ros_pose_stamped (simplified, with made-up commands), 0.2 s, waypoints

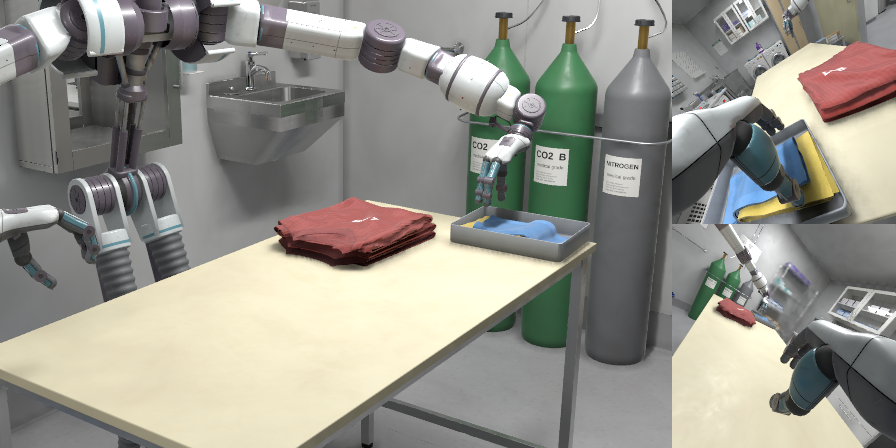R 577 -609 183, 17 46 -87, 30 81 50, 60, tips 21 18 153, 30 98 155, 6 98 155. L 732 560 105, -2 -18 -98, -18 97 -17, 112, tips 21 8 153, 30 -124 155, 6 -124 155. Base. Camera 2035 -1506 764, -64 71 -29, 74 67 0
right_pose: {position: {x: 0.5768, y: -0.6088, z: 0.1831}, orientation: {x: 0.170, y: 0.951, z: 0.253, w: 0.047}}
right_gripper: {position: 0.0599}
right_thumb: {thumb_x: 0.0210, thumb_y: 0.0177, thumb_z: 0.1533}
right_index: {index_x: 0.0301, index_y: 0.0978, index_z: 0.1545}
right_middle: {middle_x: 0.0057, middle_y: 0.0981, middle_z: 0.1546}
left_pose: {position: {x: 0.7316, y: 0.5601, z: 0.1046}, orientation: {x: 0.087, y: -0.992, z: 0.087, w: 0.016}}
left_gripper: {position: 0.1117}
left_thumb: {thumb_x: 0.0210, thumb_y: 0.0083, thumb_z: 0.1531}
left_index: {index_x: 0.0298, index_y: -0.1239, index_z: 0.1549}
left_middle: {middle_x: 0.0056, middle_y: -0.1238, middle_z: 0.1549}
base: {forward: 0.0000, left: 0.0000, turn_left: 0.000}

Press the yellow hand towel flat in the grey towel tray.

right_pose: {position: {x: 0.5765, y: -0.6086, z: 0.1833}, orientation: {x: 0.170, y: 0.951, z: 0.253, w: 0.047}}
right_gripper: {position: 0.0600}
right_thumb: {thumb_x: 0.0212, thumb_y: 0.0181, thumb_z: 0.1533}
right_index: {index_x: 0.0300, index_y: 0.0980, index_z: 0.1545}
right_middle: {middle_x: 0.0058, middle_y: 0.0975, middle_z: 0.1545}
left_pose: {position: {x: 0.7268, y: 0.5567, z: 0.1049}, orientation: {x: 0.086, y: -0.991, z: 0.101, w: 0.019}}
left_gripper: {position: 0.1116}
left_thumb: {thumb_x: 0.0211, thumb_y: 0.0079, thumb_z: 0.1532}
left_index: {index_x: 0.0297, index_y: -0.1239, index_z: 0.1549}
left_middle: {middle_x: 0.0056, middle_y: -0.1240, middle_z: 0.1549}
base: {forward: 0.0000, left: 0.0001, turn_left: 0.000}
